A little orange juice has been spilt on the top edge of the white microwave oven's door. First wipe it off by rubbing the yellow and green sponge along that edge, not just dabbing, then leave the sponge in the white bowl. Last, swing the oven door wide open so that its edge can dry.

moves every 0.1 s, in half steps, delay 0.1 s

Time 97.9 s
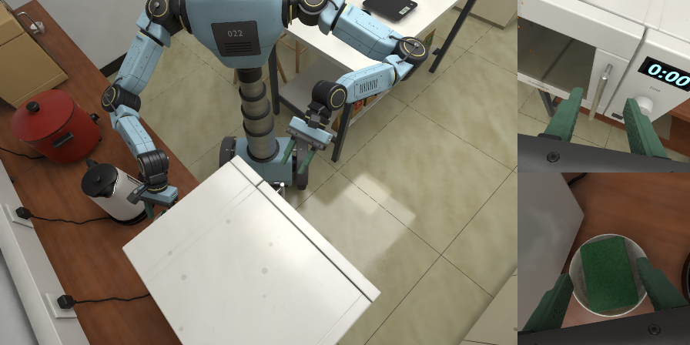C564 R397713313484584448404500529071e366671404 L504677335452557434419500559046e592659413

R500502500500500500460
R500500500500500500460
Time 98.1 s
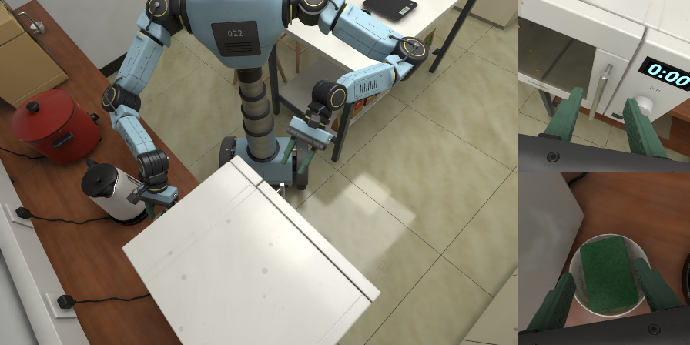C564 R397713313484584448404500529058e366672404 L504677335452557434419500559046e592659413

R500500500500500500471
hold
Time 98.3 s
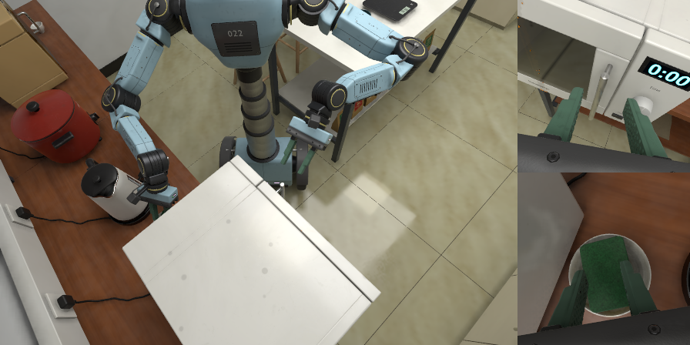C564 R397713313484584448404500529031e366672404 L504677335452557434419500559046e592659413

hold
hold
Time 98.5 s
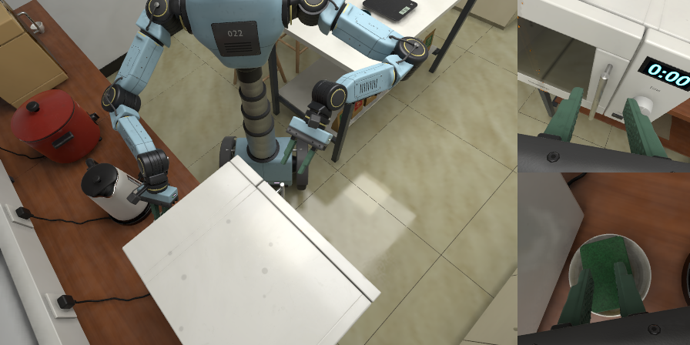C564 R397713313484584448404500529022e366672404 L504677335452557434419500559046e592659413

hold
R500504500
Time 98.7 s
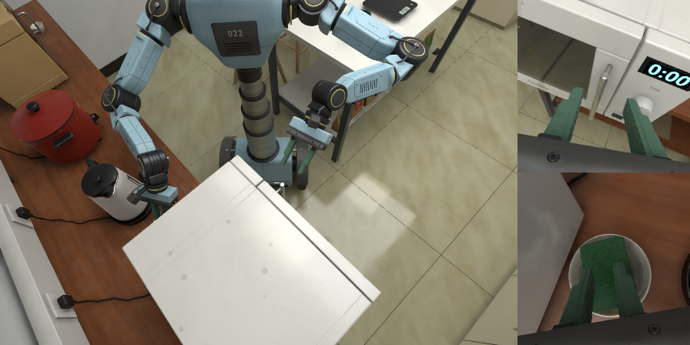C564 R397713313484584448404500529022e366672404 L504677335452557434419500559046e592659413

R499522498
R497540500
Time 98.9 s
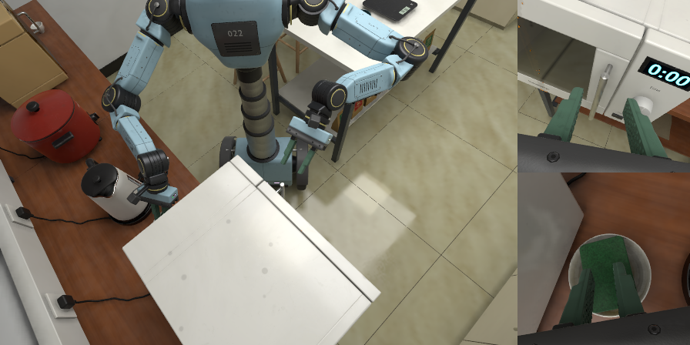C564 R396714313484584448404500529022e366672404 L504677335452557434419500559046e592659413

R498546501
R498542501
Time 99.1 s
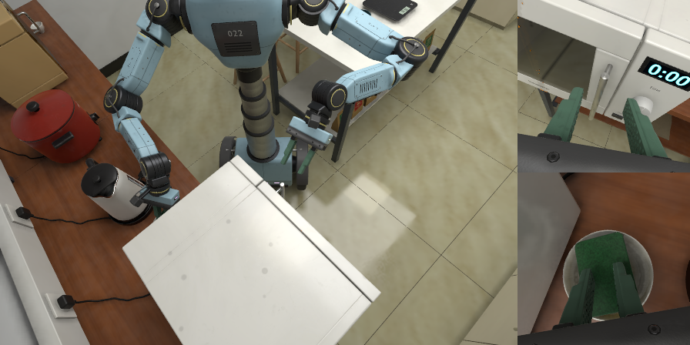C564 R396719313484584449404500529022e366673405 L504677335452557434419500559046e592659413

R498538501
R500532500
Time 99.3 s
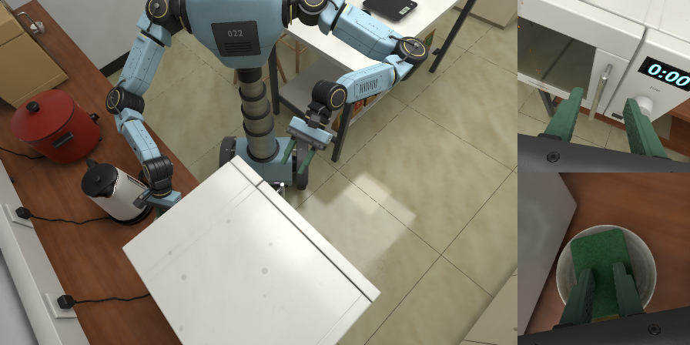C564 R396724313484584448404500529022e367675405 L504677335452557434419500559046e592659413

R501522502
R501510502
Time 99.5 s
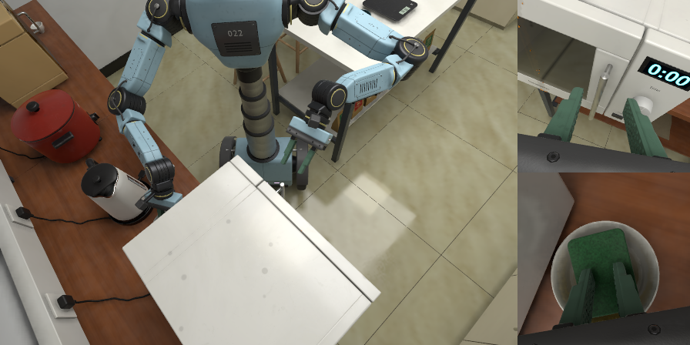C564 R396727313484584448404500529022e368676405 L504677335452557434419500559046e592659413

hold
hold
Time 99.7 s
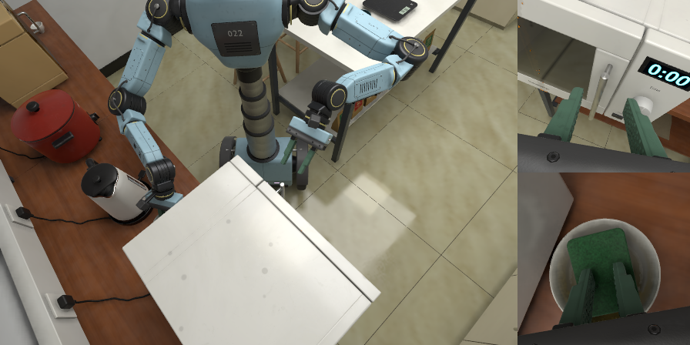C564 R396727313484584448404500529022e368677406 L504677335452557434419500559046e592659413

R500482500
R501460502 L499502498
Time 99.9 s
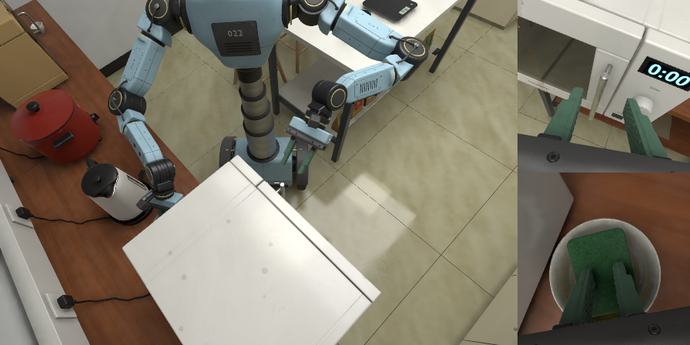C564 R396727313484584448404500529022e368677406 L504677335452557434419500559046e592659413

R501440504 L493516492
R502430509500500500517 L487534485
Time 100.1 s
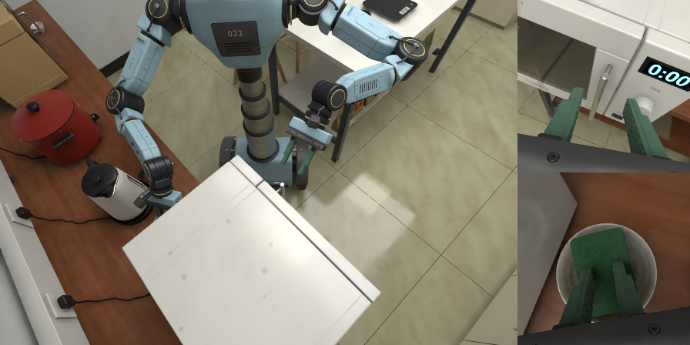C564 R396721313484584448404500529022e367675405 L504678335452557434419500559046e592659413

R504426520 L482546479
R510426536500500500538 L479552476
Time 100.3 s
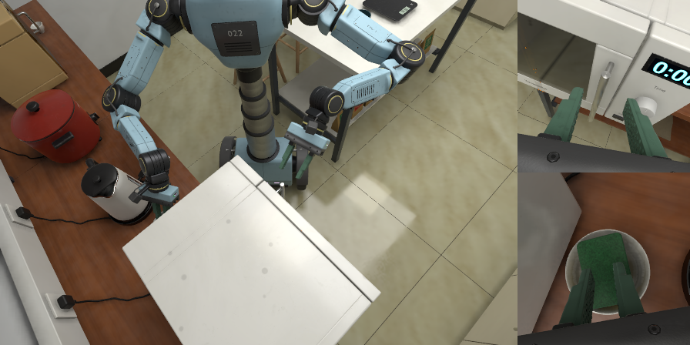C564 R397713315484584448404500529029e365673405 L502683333452558434419500559046e590661412

R512424545 L478550474
R515430548502500499519 L478544474
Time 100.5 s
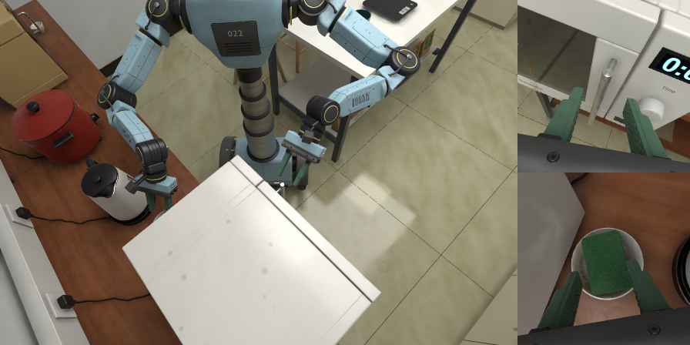C564 R398705319484584448404500529058e362670406 L500688330452558434419500559046e588665410

R511444541 L481534474
R508460528 L482528476e479512484
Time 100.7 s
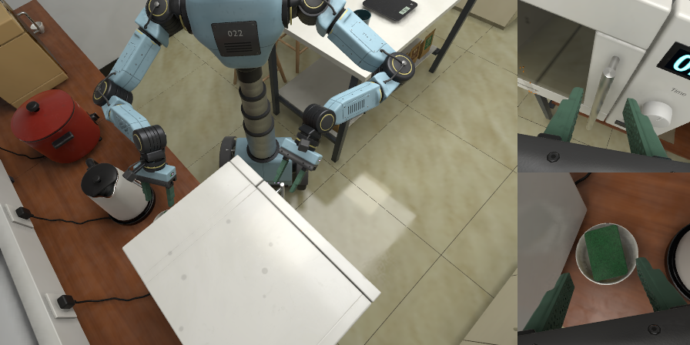C564 R400697324485584448404500528070e360668407 L498693327452558434419500559046e585668408

R505480515 L483522477e481506484
L486520480
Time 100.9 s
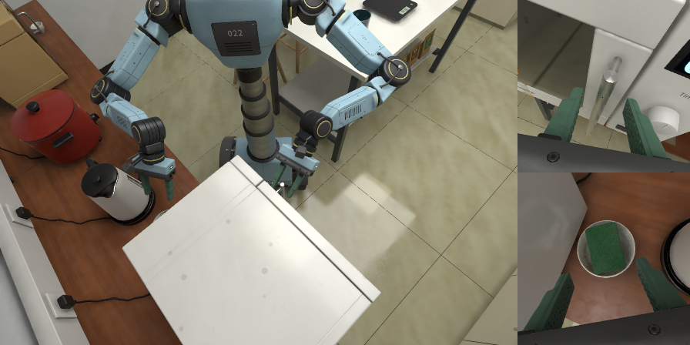C564 R400694327485584448404500529070e358666407 L495696324452557434419500559046e581670406

R500500500 L494512490
L497504497
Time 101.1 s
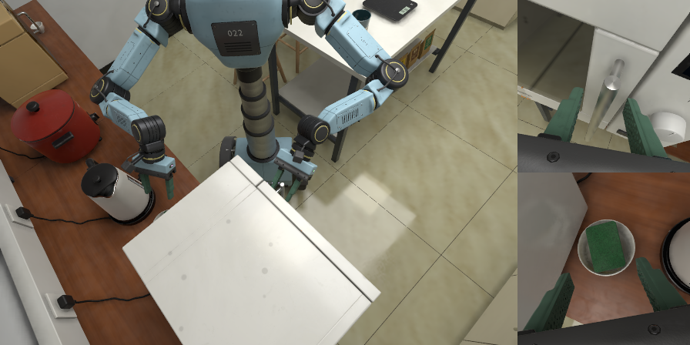C564 R400694327485584448404500529070e358666407 L494698323452558434419500559046e580670405

hold
L500500500500500500460
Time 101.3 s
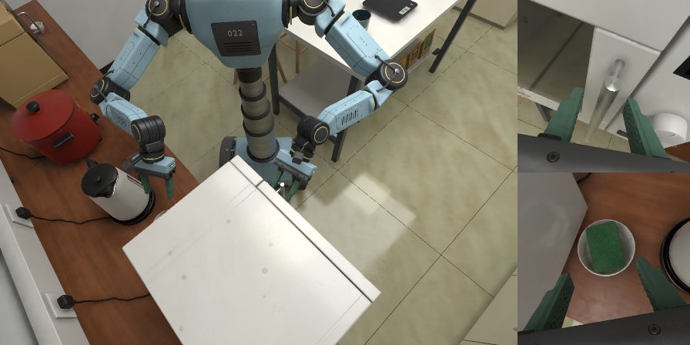C564 R400693327485584448404500529070e358666407 L494698323452557434419500559046e580671405

L500500500500500500460
L500500500500500500460
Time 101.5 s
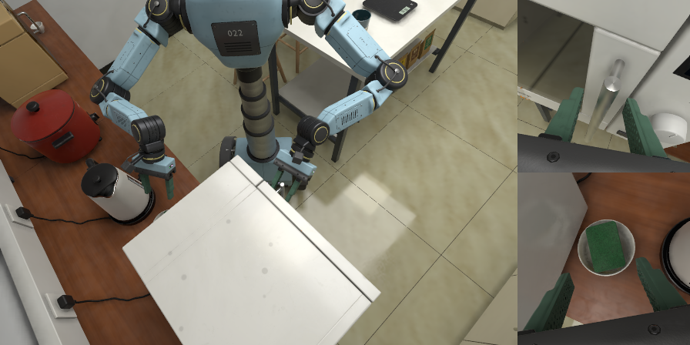C564 R400694327485584448404500529070e358666407 L494698323452557434419500559037e580670405

L501500502500500500470
hold
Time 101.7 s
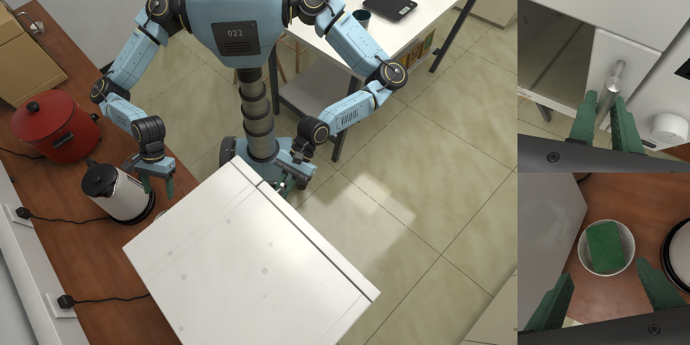C564 R400694327485584449404500529070e358666407 L495698322452557434419500559012e580670405

R498500501
hold
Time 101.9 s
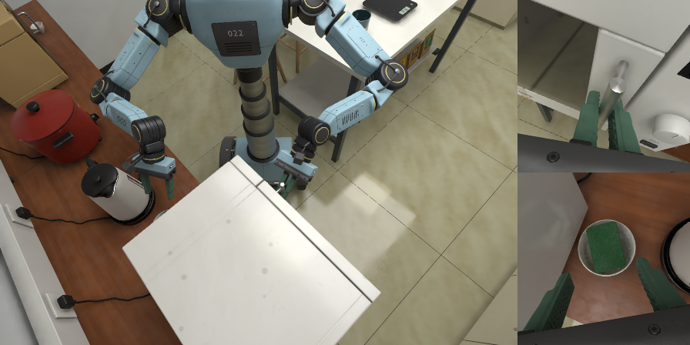C564 R400694327485584449404500529070e358666407 L495698322452557434419500559012e580670405

hold
L509500511
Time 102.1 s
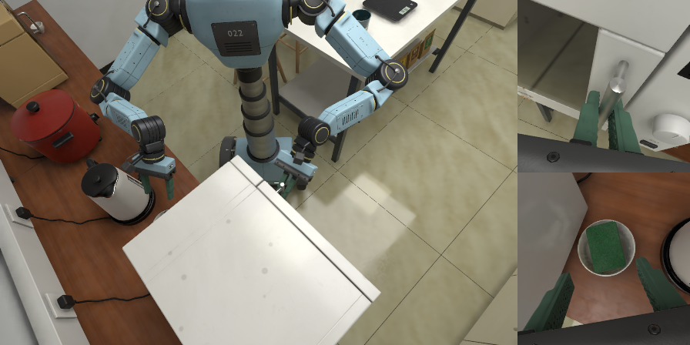C564 R400694327485584448404500529070e358666407 L495698322452557434419500559012e580670405

L524500519498500501500
L536500524
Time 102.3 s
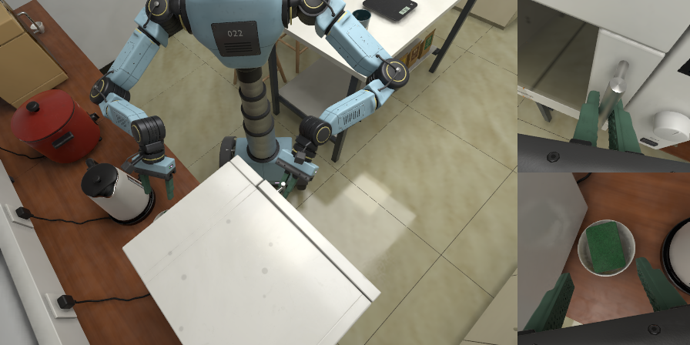C564 R400694327485584449404500529070e358666407 L496698323451557434420500560012e581670405

L545500528498496501500
L556500531498494501500
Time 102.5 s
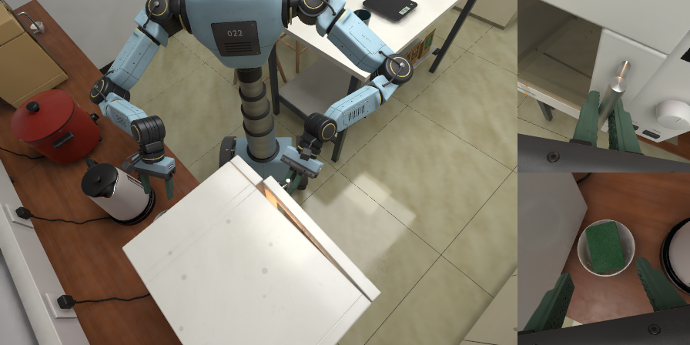C564 R400694327485584448404500529070e358666407 L502698327451556433419500559012e586669411

L565500533498494501500
L577500534498496501500
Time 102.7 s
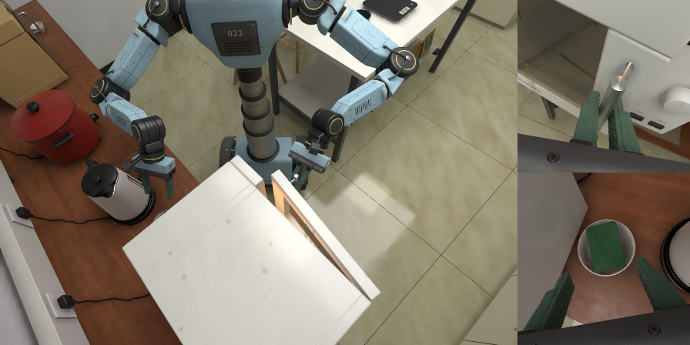C564 R400694327485584449404500529070e358666407 L507698329452556432418500558012e589668414

L584500531498496501500
L589500527498494501500
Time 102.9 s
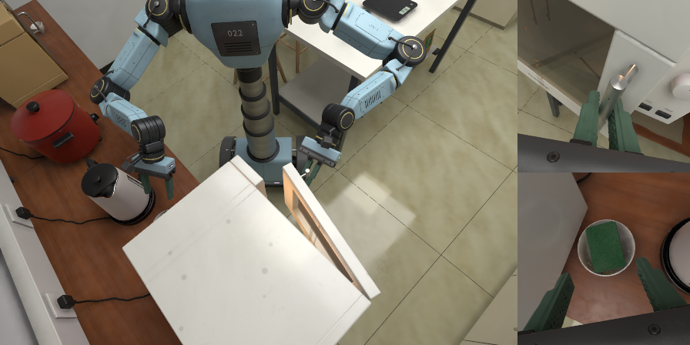C564 R400694327485584448404500529070e358666407 L518698334452555431418500557012e598662424

L589500521497492503500
L592500516
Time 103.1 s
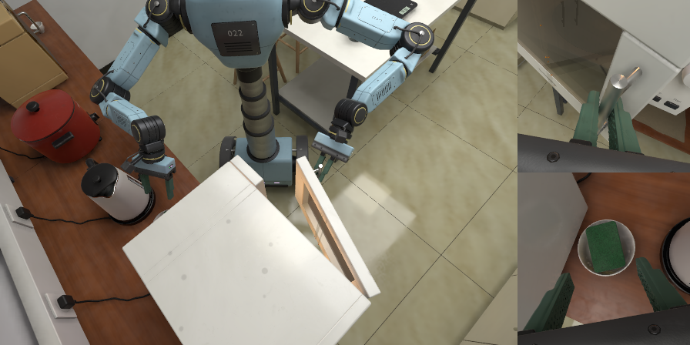C564 R400694327485584448404500529070e358666407 L526698336453554430417500555012e600659428

L594500512498494501500
L595500503498492501500
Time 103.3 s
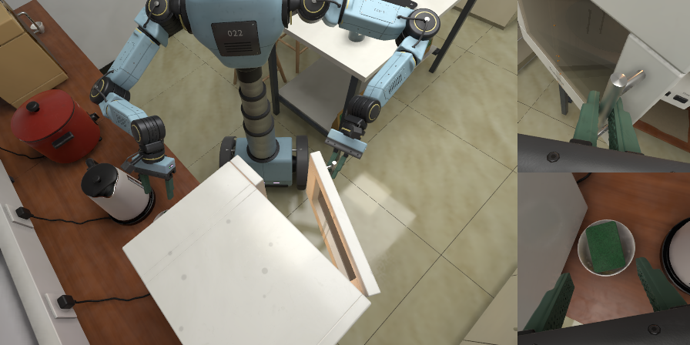C564 R400694327485584448404500529070e358666407 L536698338454553429416500555012e604654435

L591502499498494501500
L584502494498494501500
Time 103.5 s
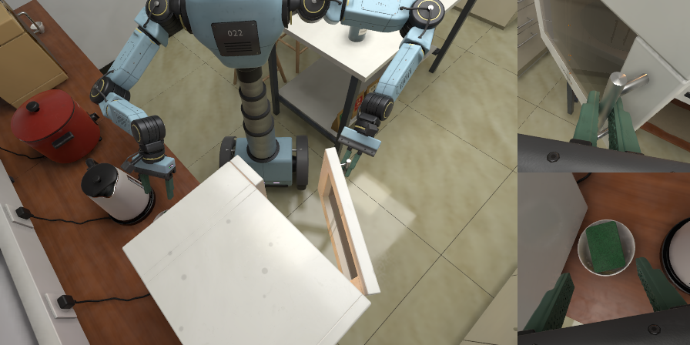C564 R400694327485584448404500529070e358666407 L546697338455551427415500552012e606648440

L575502489498494501500
L571502487
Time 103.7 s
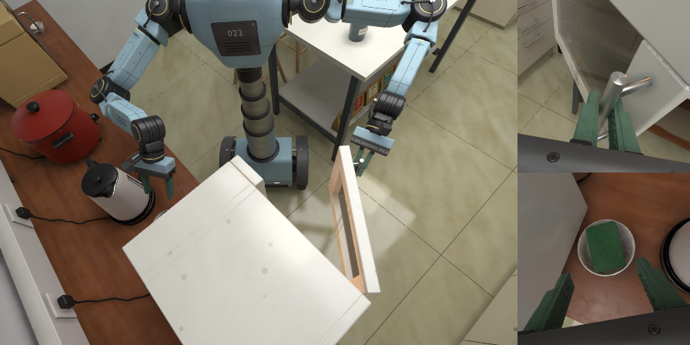C564 R400694327485584448404500529070e358666407 L554697338456551426414500552012e607645443

L572502483498494501500
L572502480
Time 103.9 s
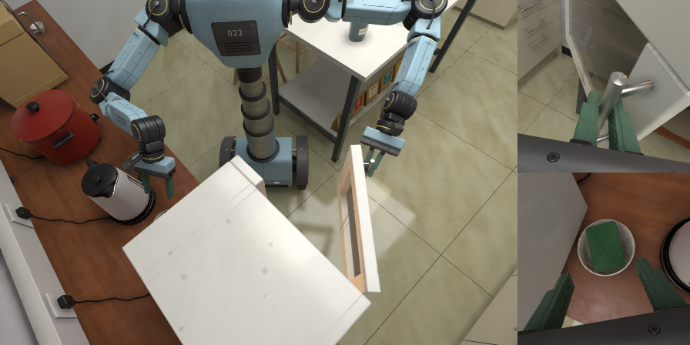C564 R400694327485584448404500529070e358666407 L561697337456550426414500551012e607643444

L574502476498494501500
L577500471498494501500
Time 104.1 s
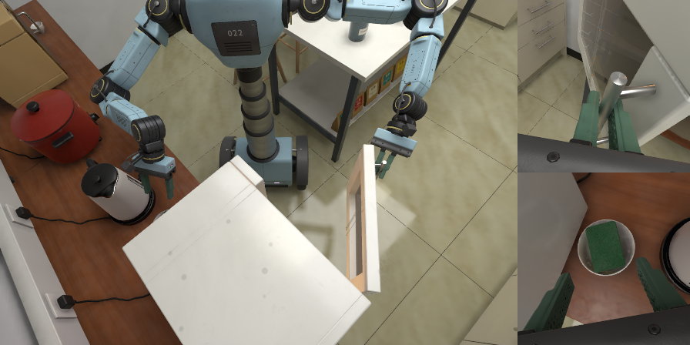C564 R400693327485584448404500529070e358666407 L572697334458549424413500549012e607643445

L572500470497496503500
L562500471
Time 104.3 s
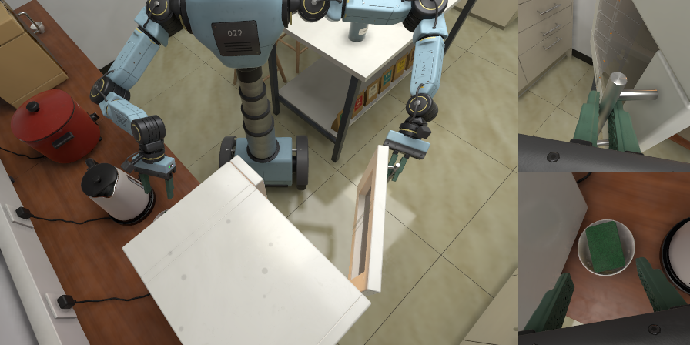C564 R400694327485584448404500529070e358666407 L578697332458549423412500548012e607643444

L549500474498496501500
L537500479
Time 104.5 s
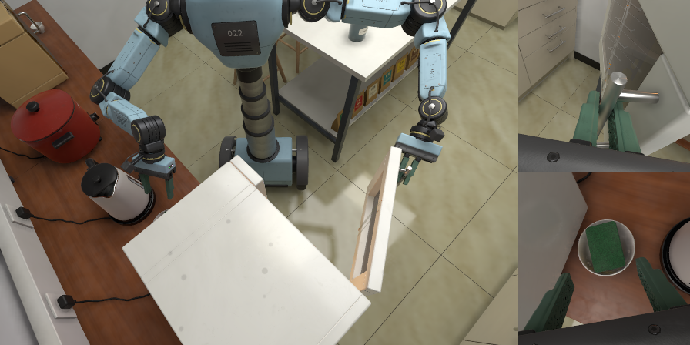C564 R400694327485584448404500529070e358666407 L584697329458548423412500548012e607645443

L525500486
L510500494500498500500
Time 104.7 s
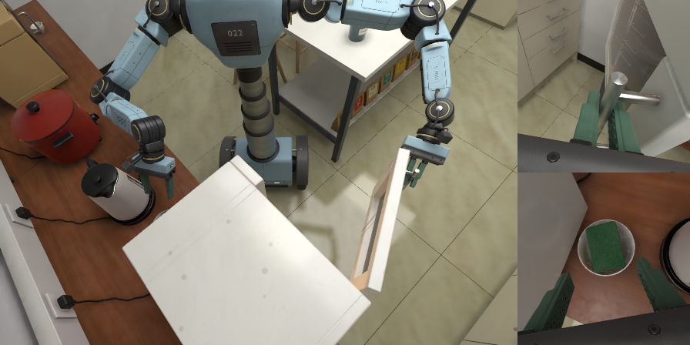C564 R400694327485584448404500529070e358666407 L588697327459547422412500547012e606648441

hold
hold
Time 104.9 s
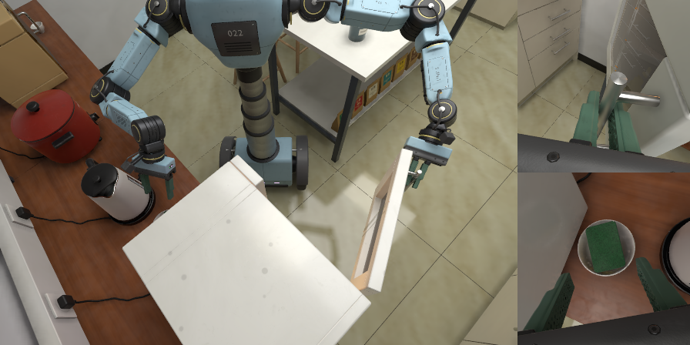C564 R400694327485584448404500529070e358666407 L589697327459547422412500547012e606648441

L502500499500498500514
hold
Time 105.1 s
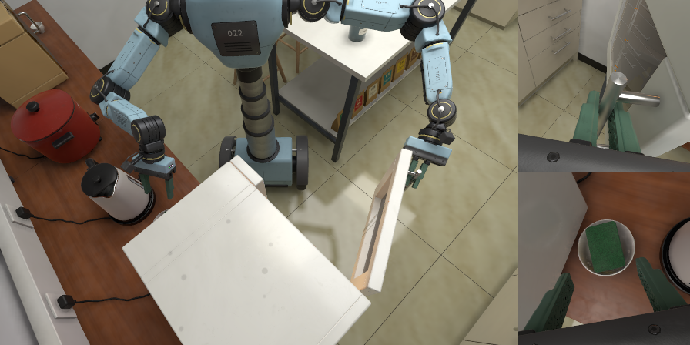C564 R400694327485584448404500529070e358666407 L589697327459547422412500547012e606648441

hold
hold
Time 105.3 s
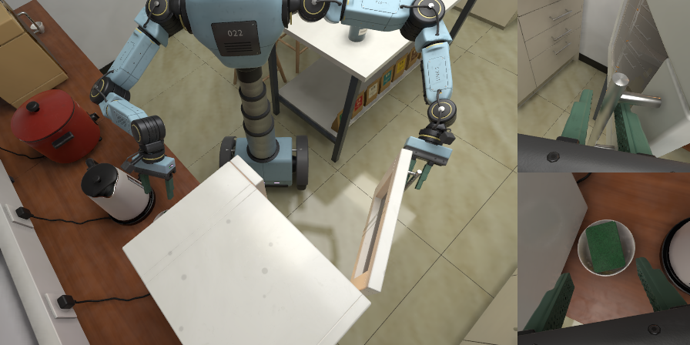C564 R400694327485584448404500529070e358666407 L589697326459547422411500546026e606648441

L505502512500498500500
L517502533500496500500
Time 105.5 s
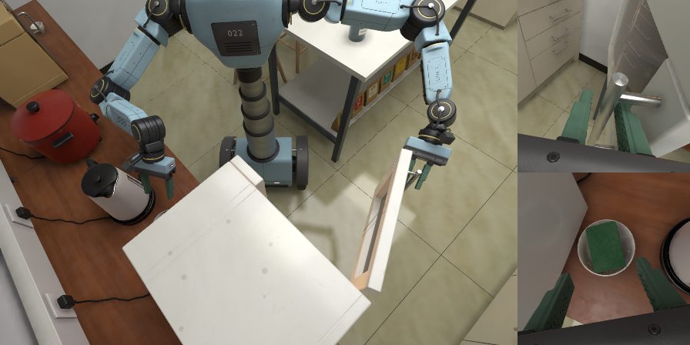C564 R400694327485584448404500529070e358666407 L589697327460547421411500546026e606647442

L526502554500494500500
L526502570500492500500
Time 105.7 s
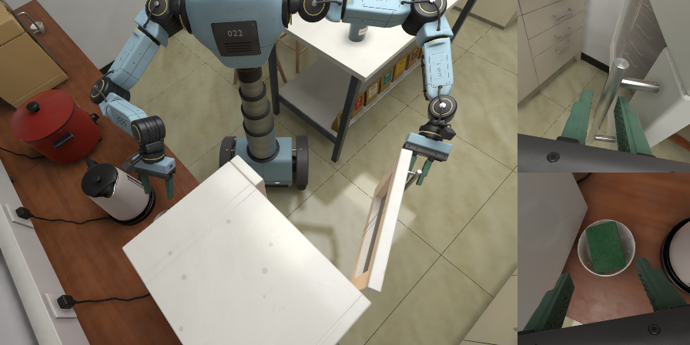C564 R400694327485584448404500529070e358666407 L591697331461547421410500544026e607645443

L504504573504486499500
L470504563507478499500
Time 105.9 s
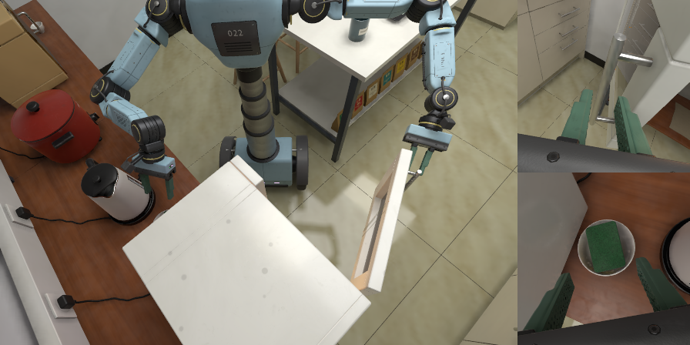C564 R400694327485584448404500529070e358666407 L594698339465547419409500540026e608638448

L441506551509474498500
L429506543511474498500
